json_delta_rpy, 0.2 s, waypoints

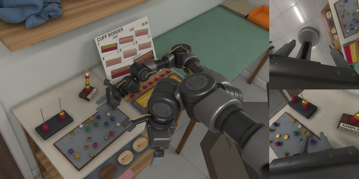R 533 -490 87, 71 4 -71, 6 -100 0, 35. L 382 -57 446, 0 0 -100, 0 -100 0, 110. Base. Camera 536 291 1060, -15 -67 -73, -99 9 12

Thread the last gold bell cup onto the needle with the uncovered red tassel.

{"right": {"position": {"x": -70.1, "y": -40.4, "z": -15.4}, "rotation": {"roll": 0.0, "pitch": 0.0, "yaw": -0.3}}, "left": {"position": {"x": -0.5, "y": 1.1, "z": 0.0}}, "base": {"forward": 0.2, "left": 0.0, "turn_left": 0.0}}
